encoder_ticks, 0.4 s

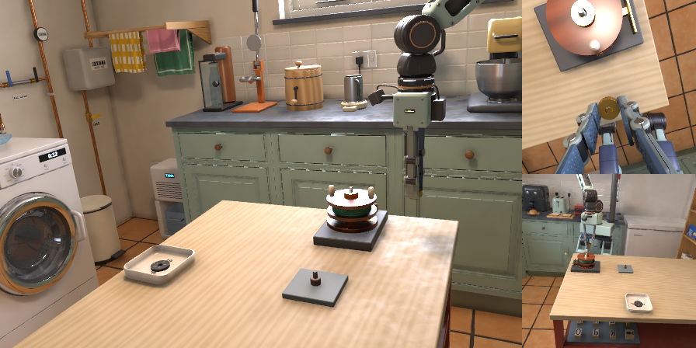R joints 33 29 56 114 -30 52 -152, 450 93 120, 1 0 -100, 18 -98 0, 29. Torso joints 326. Base. Camera 119 920 431, 63 -72 -30, -77 -63 -9
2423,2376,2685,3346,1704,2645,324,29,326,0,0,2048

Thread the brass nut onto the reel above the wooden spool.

2351,2473,2672,3136,1670,2782,225,23,326,0,0,2048
